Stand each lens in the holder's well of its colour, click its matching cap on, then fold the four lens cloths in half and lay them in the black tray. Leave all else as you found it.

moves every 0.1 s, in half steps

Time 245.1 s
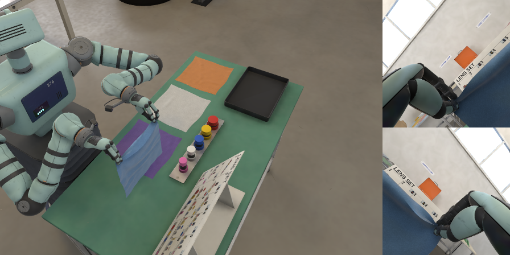C549 R442697386556577468566436462000t513528605i516539604m504538605e366726364 L467698430555577468433564538000t512475604i518465603m503464604e456704518

B500516500
B501523500
B501529500
B500534500
B500540500
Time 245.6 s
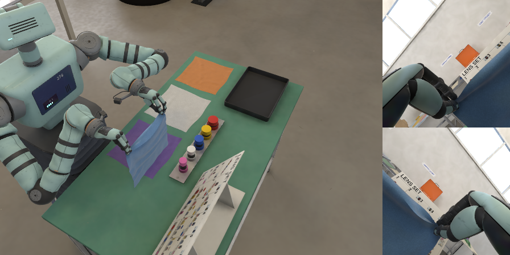C549 R449697398556577468566436462000t513528605i516539604m504538605e373726376 L474698442555577468433564538000t512475604i518465603m503464604e463704530

B501546500
B501551500
B501555500
B501559500
B501563501
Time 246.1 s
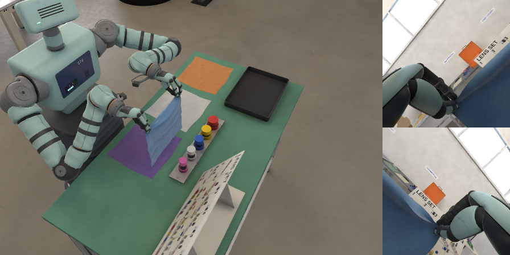C549 R464697422556577468566436462000t513528605i516539604m504538605e388726400 L489698467555577468433564538000t512475604i518465603m503464604e478704554

B501566501
B501568500
B501570500
B502571500
B502572500
